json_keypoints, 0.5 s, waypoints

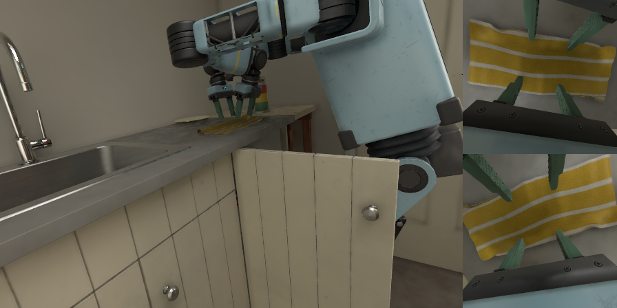R 504 13 956, -19 2 -98, 11 99 -1, 64. L 412 27 958, 34 -4 -94, -10 -100 0, 66. Base. Camera -97 839 1064, 57 -78 -26, -82 -56 -12
{"right": {"points": [527.5, 11.3, 1074.2, 499.6, -28.4, 956.7, 508.8, 55.0, 956.3]}, "left": {"points": [371.1, 31.0, 1070.9, 407.5, -16.2, 958.2, 416.1, 69.6, 958.0]}, "base": [0.0, 0.0, 0.000]}

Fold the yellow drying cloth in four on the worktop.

{"right": {"points": [526.5, 14.0, 1072.8, 499.6, -28.1, 955.4, 506.7, 58.5, 954.9]}, "left": {"points": [369.7, 28.0, 1069.0, 407.7, -17.7, 956.2, 413.9, 68.3, 956.4]}, "base": [-0.5, 0.1, 0.000]}
